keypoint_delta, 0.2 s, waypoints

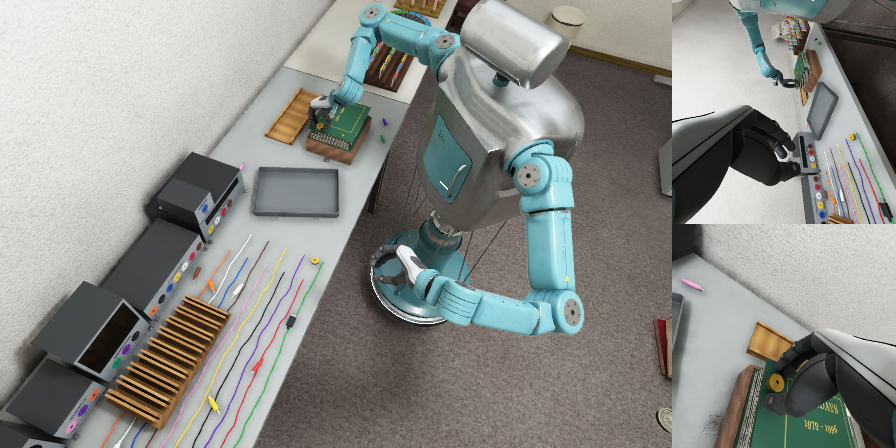R -5 978 1081, 0 100 0, -74 0 67, 36, tips 15 21 124, 24 72 126, 7 72 125. L 139 809 415, -67 73 12, 5 21 -98, 15, tips 15 -32 125, 24 -62 125, 6 -62 126. Base. Camera 1110, 4 83 55, 100 -5 0

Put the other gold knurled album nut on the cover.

R499479501498500502504500495t500499500i500500500m500500500 L501501500498498501499498501t500500500i500500500m500500500 B500500500
